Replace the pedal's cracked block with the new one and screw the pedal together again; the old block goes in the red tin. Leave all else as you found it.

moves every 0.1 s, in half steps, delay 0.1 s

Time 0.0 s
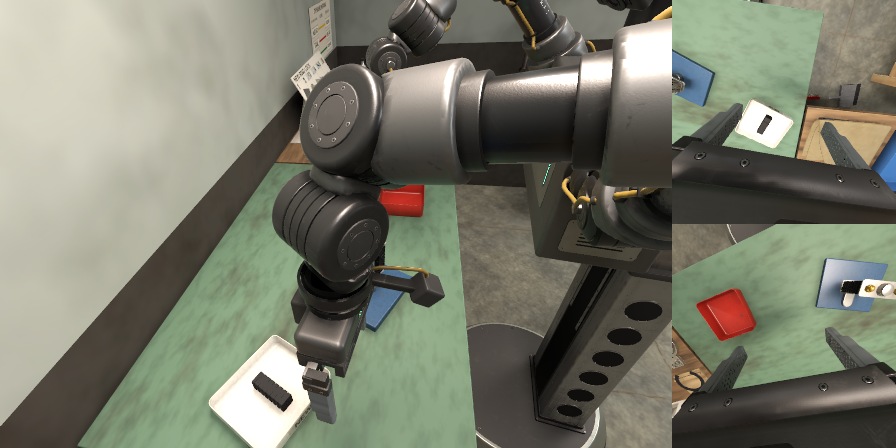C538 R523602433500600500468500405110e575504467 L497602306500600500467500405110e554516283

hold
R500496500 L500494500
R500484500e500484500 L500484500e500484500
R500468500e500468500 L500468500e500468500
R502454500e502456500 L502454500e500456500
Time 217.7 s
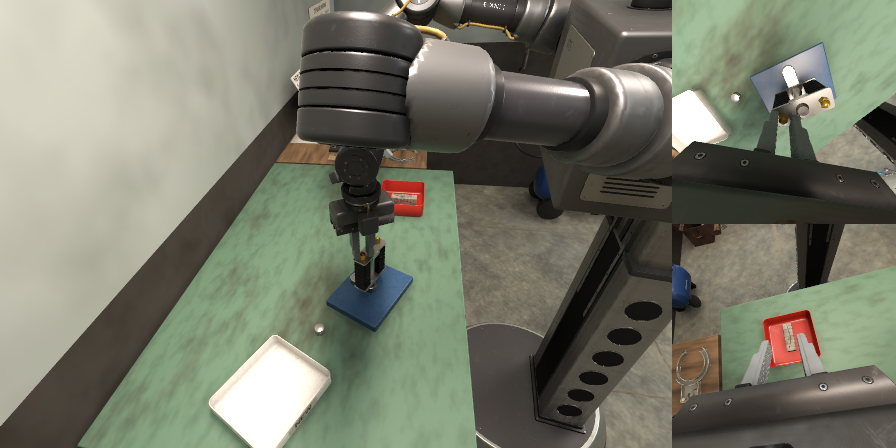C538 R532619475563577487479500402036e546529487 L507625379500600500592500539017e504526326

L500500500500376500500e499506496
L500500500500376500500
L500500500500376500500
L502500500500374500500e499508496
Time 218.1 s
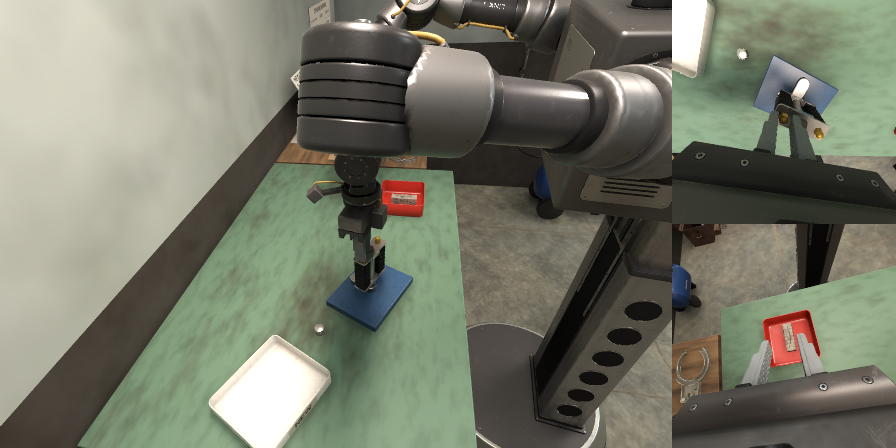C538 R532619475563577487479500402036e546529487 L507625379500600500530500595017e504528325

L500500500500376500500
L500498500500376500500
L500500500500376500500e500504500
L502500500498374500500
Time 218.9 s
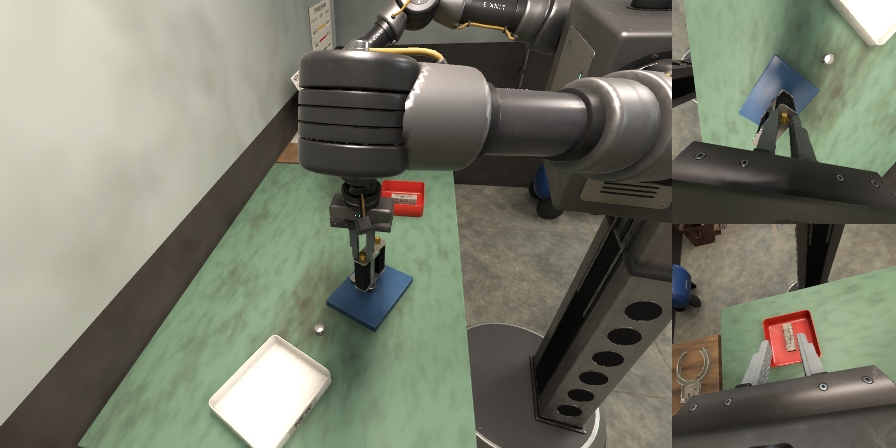C538 R532619475563577487479500402036e546530487 L507626379500600500401500512017e504531324

L500504500500388500500
L502504500500428500500
L502502500
hold
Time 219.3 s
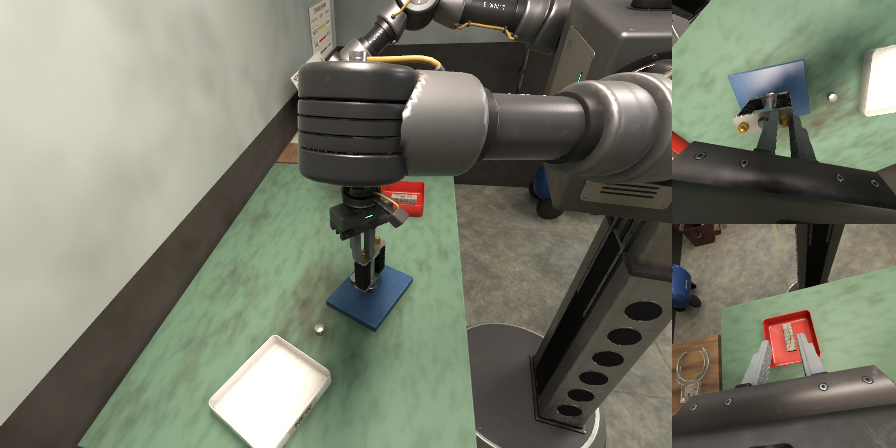C538 R532619475563577487479500402036e546530487 L507626379500600500413500451017e503533324

hold
hold
L500500502500500500483
hold
hold
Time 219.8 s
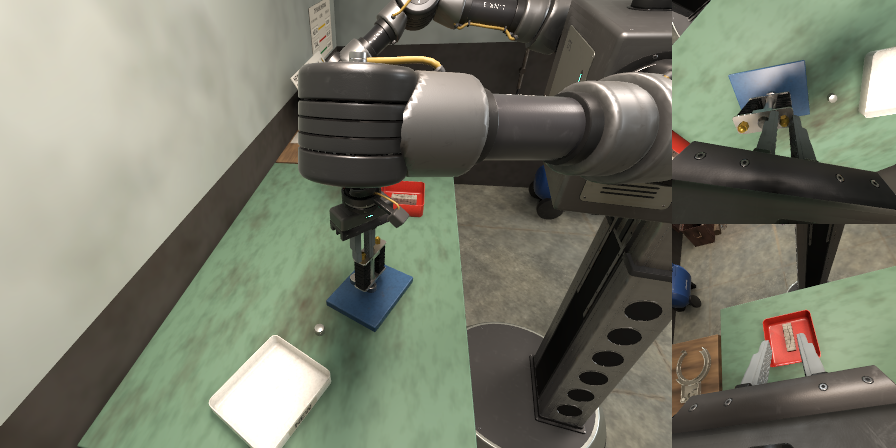C538 R532619475563577487479500402036e546530486 L507626379500600500413500451016e503533323

hold
hold
L502500502500530500500
L502500502500578500500e500490500
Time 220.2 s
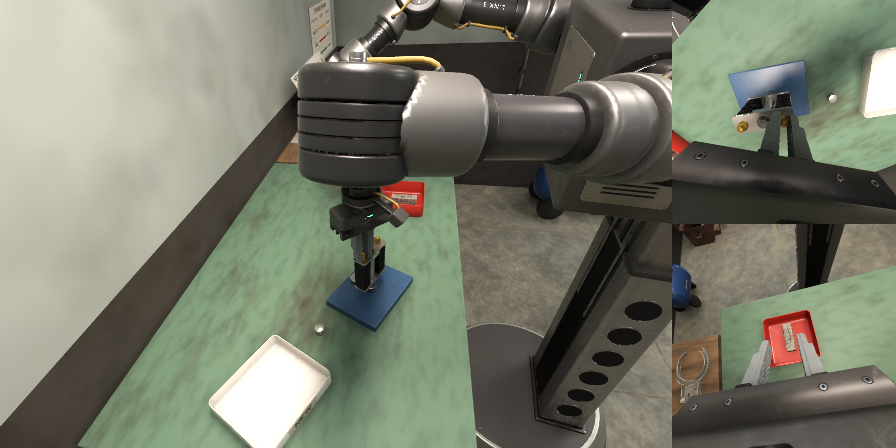C538 R532619475563577487479500402036e546530486 L507626379500600500412500452011e503533324

L502500502500612500500
L502500502500624500500
L502500502500626500500e501490504
L502500502500626500500
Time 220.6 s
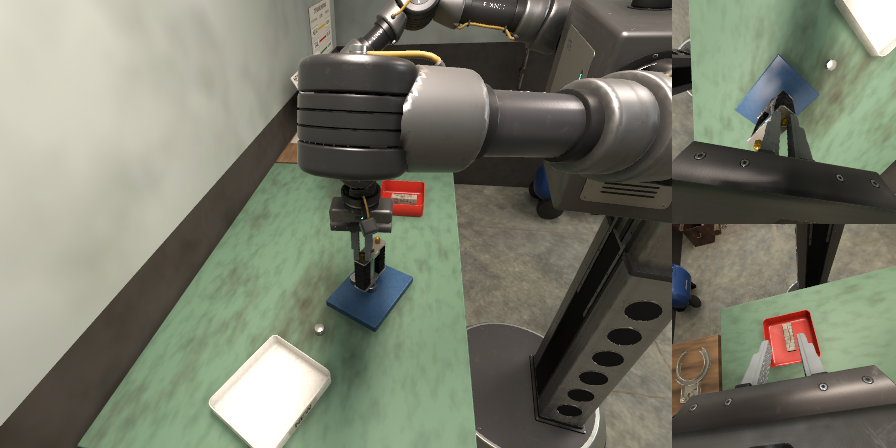C538 R532619475563577487479500402036e546530487 L506626379500600500403500525011e503532324

L502500502500624500500
L504500503500624500500
L504500501500626500500e501490504
L504500501500626500500
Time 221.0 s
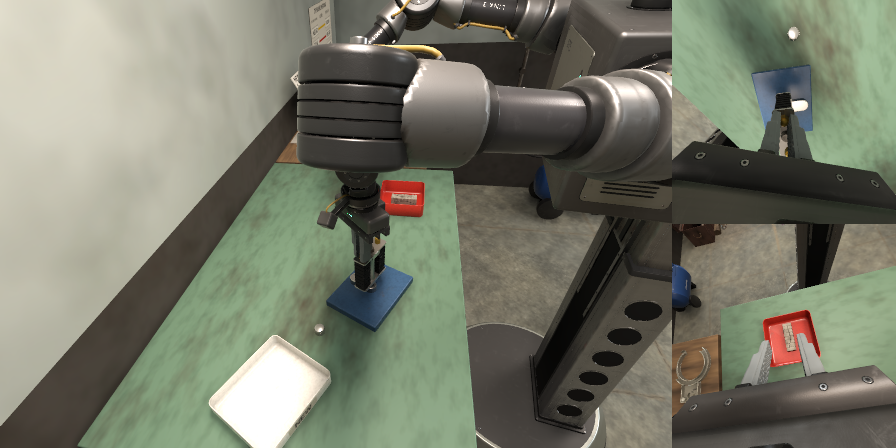C538 R532619475563577487479500402036e546530487 L506626379500600500457500590011e504530324

L504500501500624500500
L504500501500626500500e501492504
L504500501500624500500
L504500501500626500500
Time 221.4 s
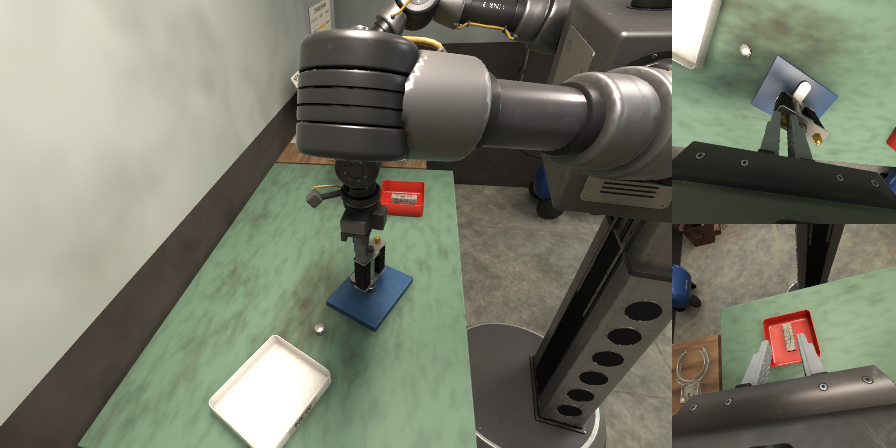C538 R532619475563577487479500402036e546529487 L506626379500600500542500591011e504529325

L504500501500624500500e501492504
L502500500500624500500
L502500500498626500500
L502500500498626500500e501490506
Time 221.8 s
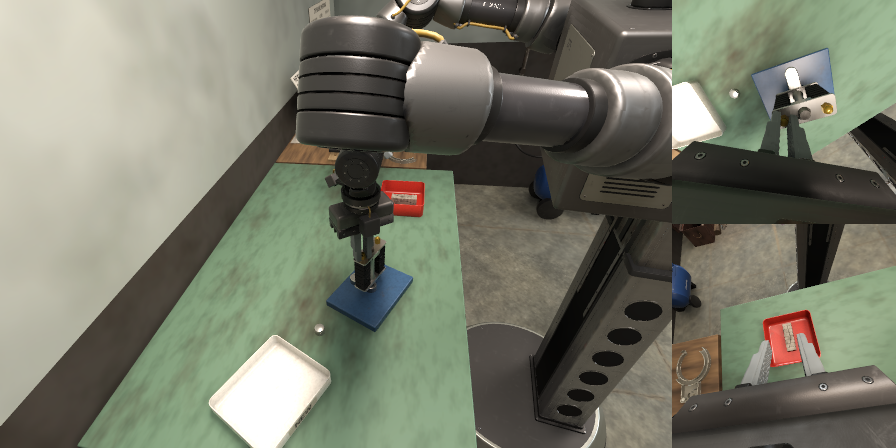C538 R532619475563577487479500402036e546529487 L506626379500600501596500527011e504527326

L502500500500626500500
L502500500500626500500
L502500500500626500500e501490504
L502500500500624500500
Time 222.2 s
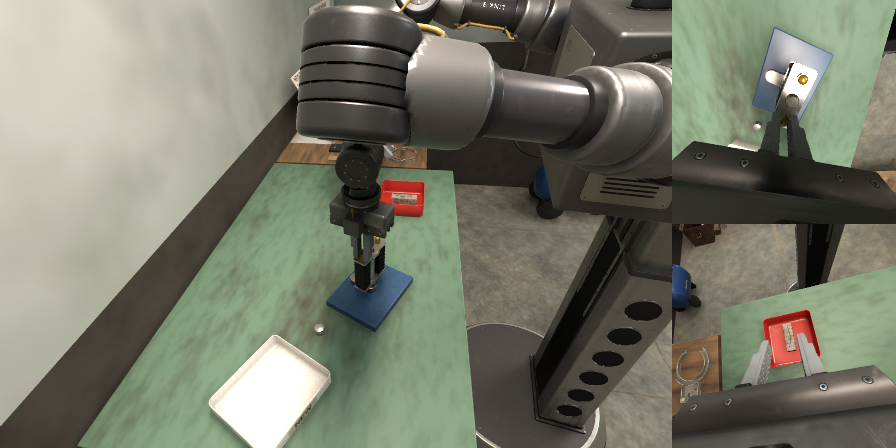C538 R532619475563577487479500402036e546530487 L507627379500600500582500443011e504526327

L502500500500624500500
L502500500500622500500e503490507
L502500500500594500500
L502500500500548500500
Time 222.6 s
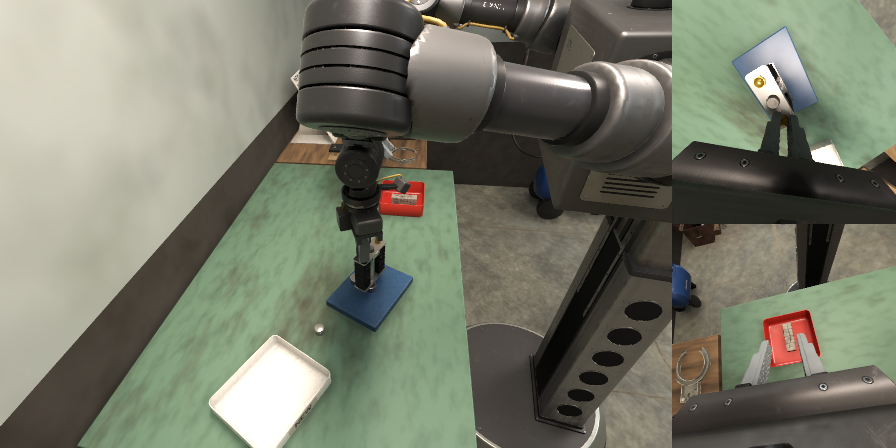C538 R532619475563577487479500402036e546530487 L507627379500600500511500401011e505524327

hold
hold
L502500500500498500510
L502500500500498500506
hold
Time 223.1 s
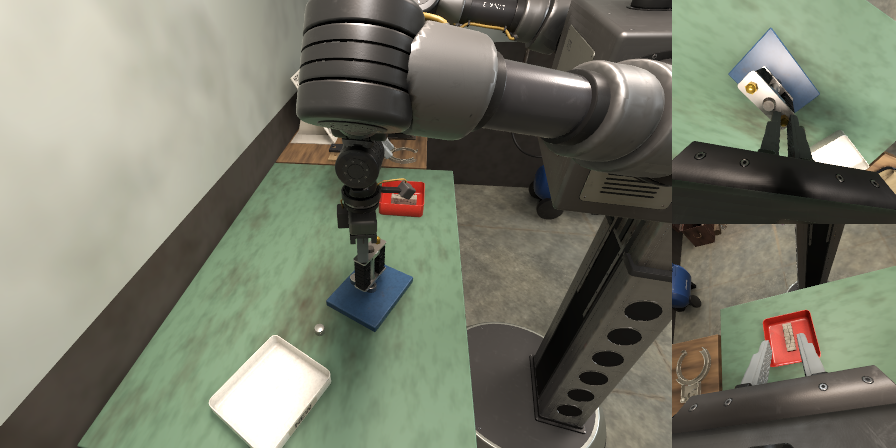C538 R532619475563577487479500402036e546530487 L507627379500600500499500400011e505523328

hold
hold
L500498500500470500500
L498494500500424500500
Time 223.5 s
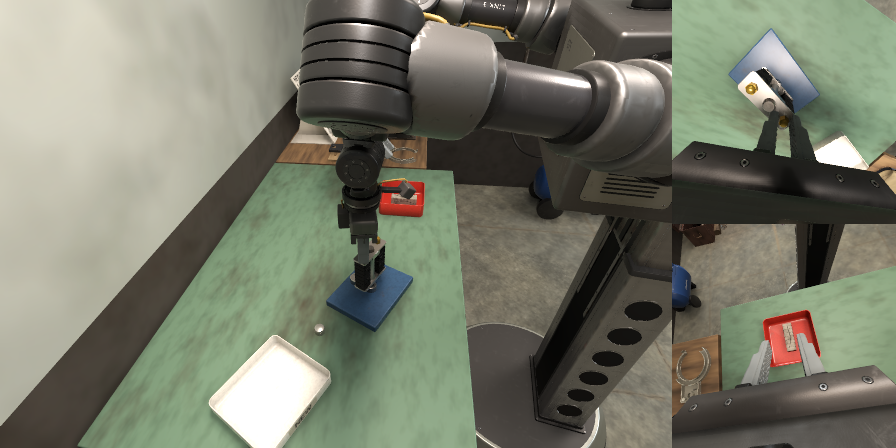C538 R532619475563577487479500402036e546530487 L507627379500600500499500400017e505523328

L498494500500388500500
L500494500500376500500e500500498
L502496500500376500500
L500496500500376500500
